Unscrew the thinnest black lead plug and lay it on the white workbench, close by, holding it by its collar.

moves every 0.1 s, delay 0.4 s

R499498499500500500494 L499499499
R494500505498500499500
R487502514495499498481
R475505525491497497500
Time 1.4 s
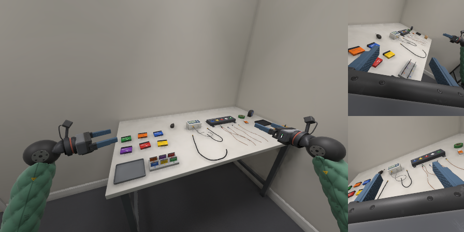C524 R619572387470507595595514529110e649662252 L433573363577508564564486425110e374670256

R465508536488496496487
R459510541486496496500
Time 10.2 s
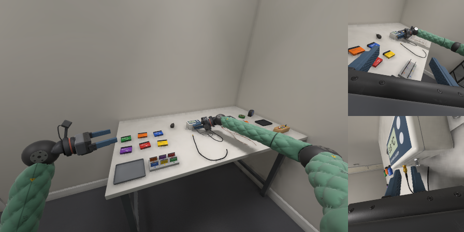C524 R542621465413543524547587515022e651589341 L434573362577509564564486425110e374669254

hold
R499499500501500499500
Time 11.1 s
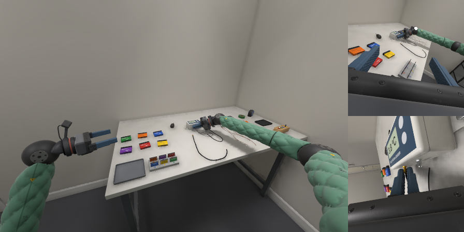C524 R541622465417550525554582518007e651584342 L434573362577508564564486425110e374670255

R500500500511499467500e483471518
R500500500511499468500
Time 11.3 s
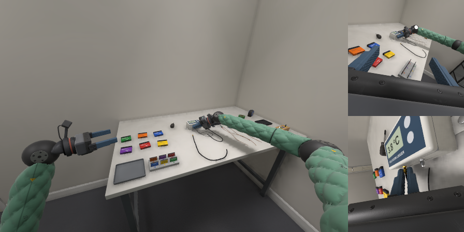C524 R541622465423558527564574521007e651581343 L434573362577508564564486425110e374670255

R501500500511499468500
R501500500510499468500
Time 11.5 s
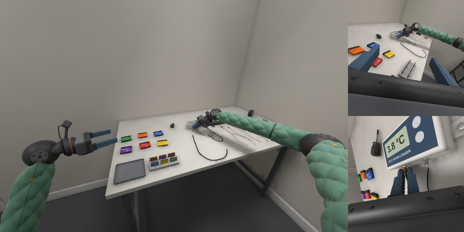C524 R542622465442574533581552526007e649571346 L434573362577508564564486425110e374670255

R501499500510499468500
R501499500510499468500e469485522
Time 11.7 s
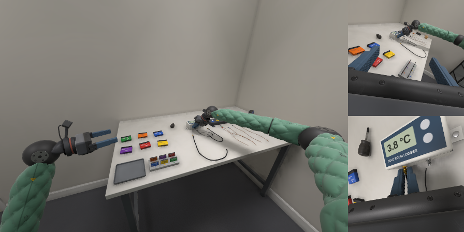C524 R542622465460583540591529530007e646565349 L434573362577508564564486425110e374669256

R502499500511500467500
R502499500510500468500
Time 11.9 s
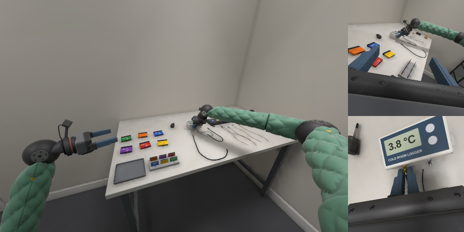C524 R543622465480586546595505531007e643561352 L434573362577508564564486425110e374669255

R502498500510499468500
R502498500510499467500e462491521
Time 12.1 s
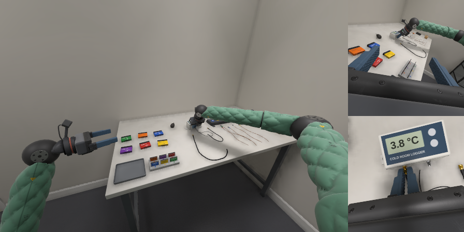C524 R543622465500585553593481531007e638557356 L434573362577508564564486425110e374669255

R502498499510500468500
R502498499508500474500 L500498499
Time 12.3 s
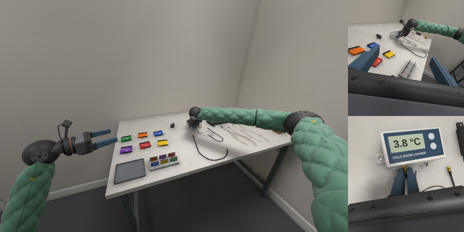C524 R543622465519578559586458528007e632555359 L434573362577508564564486425110e375669255

R502498499506500481500
R502498499503500490500
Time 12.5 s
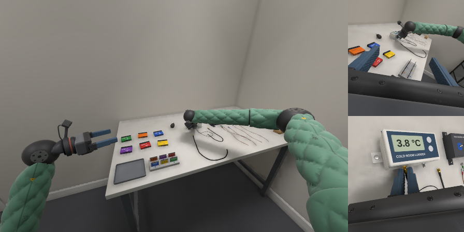C524 R544622465536567565574437524007e625553363 L434573362577508564564486425110e375669255

hold
L501499499
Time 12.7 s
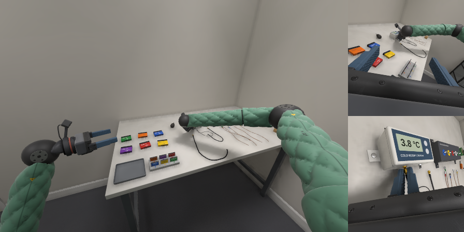C524 R544621465549553569558421519007e619551366 L434573362577508564564486425110e375669255

L501499499
R501498499500501499512
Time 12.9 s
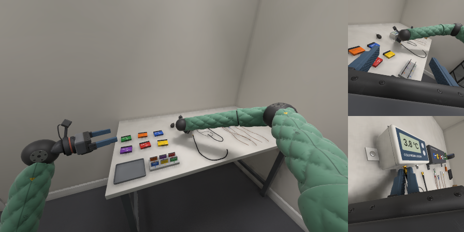C524 R544621465554544572549414516007e617551367 L434572362577508564564486425110e375669255

hold
R500499500499500501500
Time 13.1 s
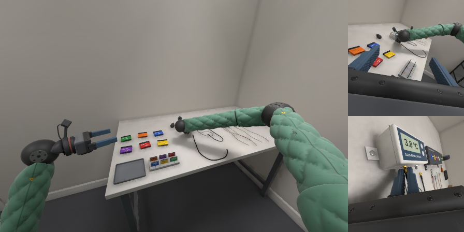C524 R544621465555543572548414516007e617551367 L434572361577508564564486425110e375669255

R500499500496500511500
R500500499493500523500
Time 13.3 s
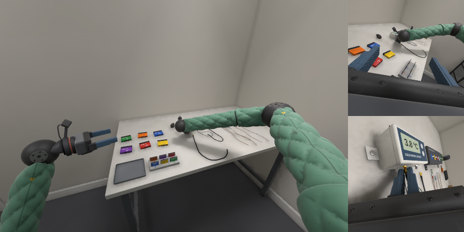C524 R544621465555544572548414516007e616551367 L434573362577508564564486425110e375669255

R500501499488500538500e535513483
R499502498484500550500
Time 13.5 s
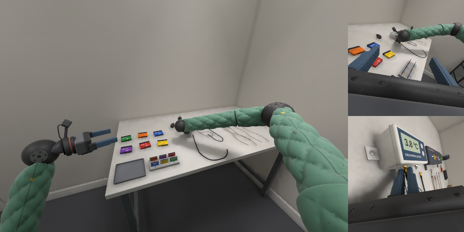C524 R544621465555543571547413516017e616551367 L434573362577508564564486425110e375669255

R498500498482500556500e546521472 Le502499500
R497500498482500556500
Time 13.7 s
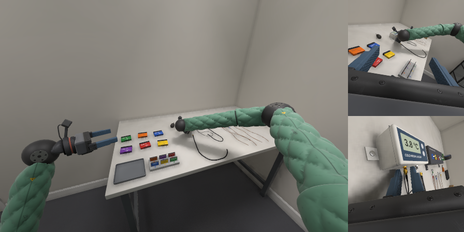C524 R544621465551551569556419519019e621552365 L434573362577508564564486425110e375669255

R496498499483500552500
R496498498484500549500
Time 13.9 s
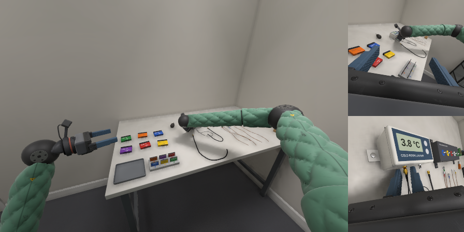C524 R544623465533570564576440526019e631555360 L434573362577508564564486425110e375669254

R496496498486499547500 L498499499
R497496498487500545500
